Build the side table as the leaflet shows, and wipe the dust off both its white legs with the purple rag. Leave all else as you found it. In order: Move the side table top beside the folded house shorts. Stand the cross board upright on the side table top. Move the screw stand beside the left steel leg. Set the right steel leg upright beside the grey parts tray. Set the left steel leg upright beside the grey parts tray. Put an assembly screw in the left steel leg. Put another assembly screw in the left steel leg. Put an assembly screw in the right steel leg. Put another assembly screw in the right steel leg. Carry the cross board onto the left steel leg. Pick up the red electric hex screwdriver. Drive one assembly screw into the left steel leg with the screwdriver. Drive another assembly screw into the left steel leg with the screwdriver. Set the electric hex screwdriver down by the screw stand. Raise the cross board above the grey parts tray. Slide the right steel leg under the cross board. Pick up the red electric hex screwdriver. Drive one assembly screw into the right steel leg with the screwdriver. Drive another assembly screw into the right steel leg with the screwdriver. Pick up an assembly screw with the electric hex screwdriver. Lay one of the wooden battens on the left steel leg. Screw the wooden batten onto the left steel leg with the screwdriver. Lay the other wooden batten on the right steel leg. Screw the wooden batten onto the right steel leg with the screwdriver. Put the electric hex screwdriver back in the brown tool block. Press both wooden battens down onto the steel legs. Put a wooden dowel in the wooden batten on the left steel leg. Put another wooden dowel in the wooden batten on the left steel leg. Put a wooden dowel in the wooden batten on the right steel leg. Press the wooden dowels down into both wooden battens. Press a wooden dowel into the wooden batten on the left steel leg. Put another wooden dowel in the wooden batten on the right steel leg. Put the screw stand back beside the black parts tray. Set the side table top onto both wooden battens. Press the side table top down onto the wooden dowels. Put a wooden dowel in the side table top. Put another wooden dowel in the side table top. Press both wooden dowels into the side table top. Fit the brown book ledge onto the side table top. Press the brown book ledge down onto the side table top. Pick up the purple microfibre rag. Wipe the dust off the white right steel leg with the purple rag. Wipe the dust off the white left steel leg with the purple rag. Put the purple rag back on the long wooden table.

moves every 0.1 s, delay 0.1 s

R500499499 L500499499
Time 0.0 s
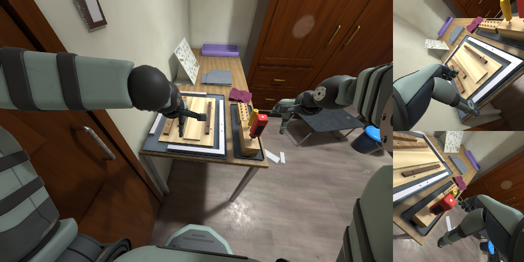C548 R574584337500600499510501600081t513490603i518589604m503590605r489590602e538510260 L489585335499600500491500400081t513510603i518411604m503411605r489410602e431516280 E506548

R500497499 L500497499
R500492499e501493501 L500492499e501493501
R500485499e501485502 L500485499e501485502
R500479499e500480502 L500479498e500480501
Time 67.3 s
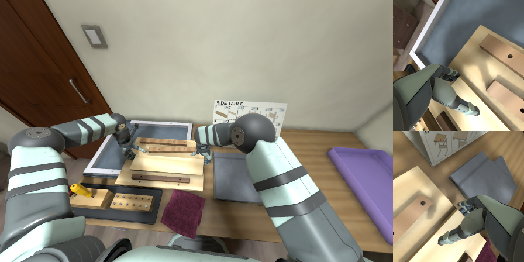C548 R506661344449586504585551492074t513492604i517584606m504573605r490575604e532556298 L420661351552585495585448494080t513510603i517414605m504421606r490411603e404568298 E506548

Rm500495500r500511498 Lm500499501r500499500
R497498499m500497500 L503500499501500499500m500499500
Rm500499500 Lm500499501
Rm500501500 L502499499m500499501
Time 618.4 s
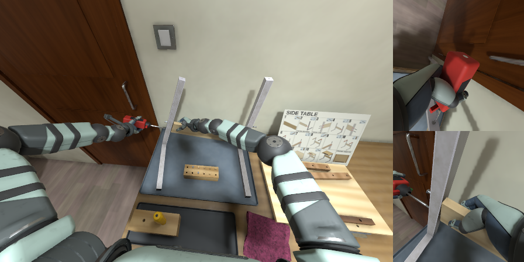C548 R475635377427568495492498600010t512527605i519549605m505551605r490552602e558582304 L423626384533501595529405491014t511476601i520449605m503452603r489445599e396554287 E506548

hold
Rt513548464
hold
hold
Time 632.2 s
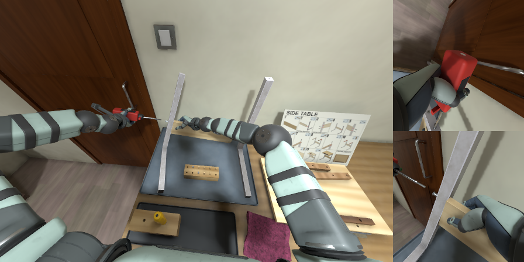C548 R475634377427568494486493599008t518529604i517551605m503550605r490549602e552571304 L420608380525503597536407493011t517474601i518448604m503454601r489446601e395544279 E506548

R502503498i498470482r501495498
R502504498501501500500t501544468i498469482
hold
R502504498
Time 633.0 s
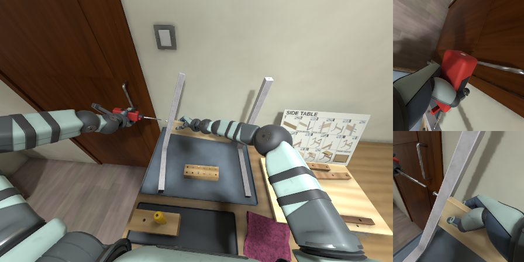C548 R475634377426567497487489599008t519530604i518551606m503550605r490549602e552571305 L420608380525503597536407493011t517474601i518448604m503454601r489446601e395544280 E506548

hold
hold
R502503498
R502502498t498544469
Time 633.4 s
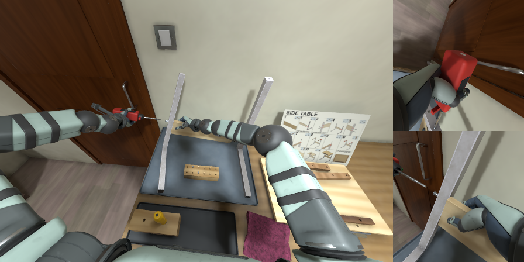C548 R475634377426567497487489599008t518530604i518551606m503550605r490549602e552571305 L420608380525503597536407493011t517474601i518448604m503454601r489446601e395544280 E506548

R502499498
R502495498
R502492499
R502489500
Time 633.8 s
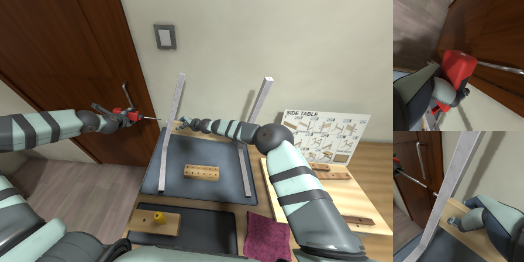C548 R475633376427568497487491599008t517530604i518551606m503550605r490549602e553570304 L420608380525503597536407493011t517474601i518448604m503454601r489446601e395544279 E506548

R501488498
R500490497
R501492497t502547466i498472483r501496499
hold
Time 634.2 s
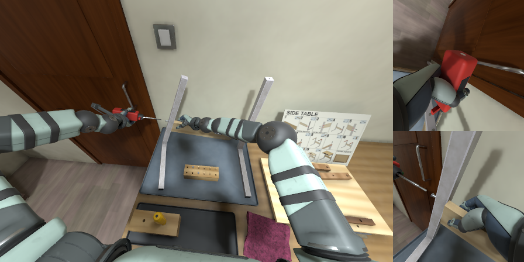C548 R475631376427568498487490599009t513527605i518549605m503550604r490550602e553567303 L420608380525503597536407493011t517474601i518448604m503454601r489446601e395544279 E506548

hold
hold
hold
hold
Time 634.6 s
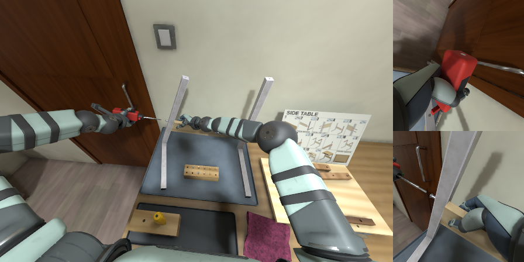C548 R475630377426568498487490599009t512527605i518549605m503550605r491551603e553567303 L420608380525503597536407493011t517474601i518448604m503454601r489446601e395544278 E506548

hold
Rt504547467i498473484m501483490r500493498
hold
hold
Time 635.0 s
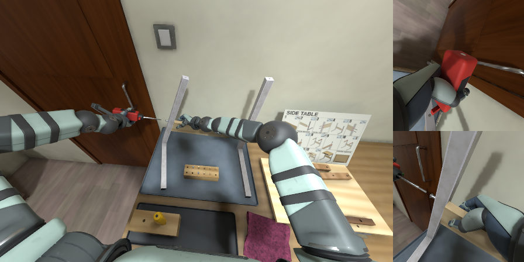C548 R475630377426568498487490599009t512527605i518549605m503550604r490551603e553567303 L420608380525503597536407493011t517474601i518448604m503454601r489446601e395544279 E506548

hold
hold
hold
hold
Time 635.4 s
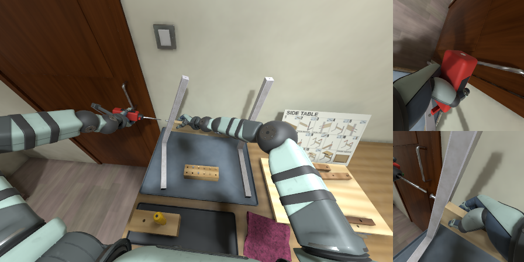C548 R475630377427568498487490599009t512527605i518549605m504550604r490551603e553567303 L420608380525503597536407493011t517474601i518448604m503454601r489446601e395544279 E506548

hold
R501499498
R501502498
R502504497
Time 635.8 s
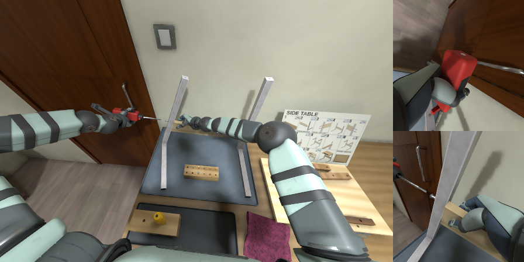C548 R475631377426568498487490599009t512527605i518549605m504550604r490551603e553568304 L420608380525503597536407493011t517474601i518448604m503454601r489446601e395544279 E506548

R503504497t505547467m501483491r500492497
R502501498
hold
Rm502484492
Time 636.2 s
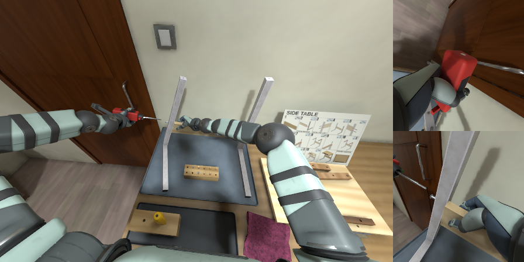C548 R475632377426568497487490599009t512527605i518549605m502550605r489550603e553569304 L420608380525503597536407493011t517474601i518448604m503454601r489446601e395544279 E506548

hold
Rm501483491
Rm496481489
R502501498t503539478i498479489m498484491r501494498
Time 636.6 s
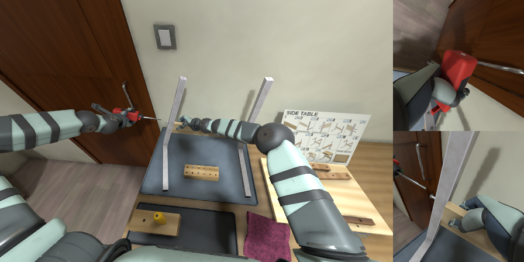C548 R475632377426568497487490599009t511527605i518549605m503550605r489550603e553569304 L420608380525503597536407493011t517474601i518448604m503454601r489446601e395544279 E506548

Rt501515495i500493497m502494497r500498499
R502501498t501500500i500501500m505500500r500501500
Rt501500500m506501500 Lt506462479i498534483r501505499
Rt499500500i500501500r500501500
